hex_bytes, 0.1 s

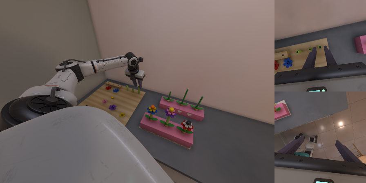R 384 212 -91, 0 100 0, 63 0 -78, 128. L 8 451 611, 17 94 30, 88 -1 -48, 31. Base. Head 51 40. Camera 551, 0 64 77, 100 0 0

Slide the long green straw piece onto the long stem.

8008008008008008000007F77FE852800800800C10800800800800800
